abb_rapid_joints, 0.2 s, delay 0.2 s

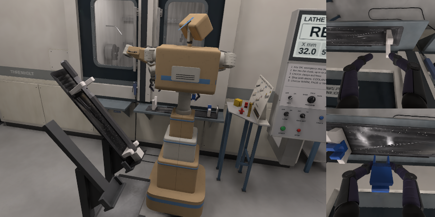R joints 73 -1 -107 77 -66 -33 77, 413 -63 822, 34 0 -94, 0 100 0, 28, tips 0 -21 145, 0 23 146. L joints 90 56 -119 130 -53 -37 64, 346 297 898, 37 -6 -93, 0 100 -7, 37, tips 0 28 146, 0 -26 147. Torso joints 566. Base. Camera -1489 -108 1525, 90 16 -40, 19 -98 4
T_ROB_R: MoveAbsJ [73.4,-1.1,-106.9,77.5,-66.0,-32.6,77.3], vmax, fine, tool0;
T_ROB_R: g_MoveTo 28.0;
T_ROB_R: Set_thumb [0.0,-21.5,145.2];
T_ROB_R: Set_index [0.0,23.1,146.1];
T_ROB_L: MoveAbsJ [90.3,56.4,-119.3,129.7,-52.6,-36.9,63.9], vmax, fine, tool0;
T_ROB_L: g_MoveTo 37.2;
T_ROB_L: Set_thumb [0.0,27.5,146.5];
T_ROB_L: Set_index [0.0,-26.3,146.8];
Set_torso [565.9];
Set_base [0.0,0.0,0.0];

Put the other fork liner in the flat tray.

T_ROB_R: MoveAbsJ [73.4,-1.1,-106.9,77.6,-66.1,-32.6,77.4], vmax, fine, tool0;
T_ROB_R: g_MoveTo 13.2;
T_ROB_R: Set_thumb [0.0,3.3,134.6];
T_ROB_R: Set_index [0.0,-13.9,128.2];
T_ROB_L: MoveAbsJ [90.4,56.4,-119.3,129.7,-52.6,-36.9,63.9], vmax, fine, tool0;
T_ROB_L: g_MoveTo 37.0;
T_ROB_L: Set_index [0.0,-26.2,146.8];
Set_base [14.5,92.9,-0.2];
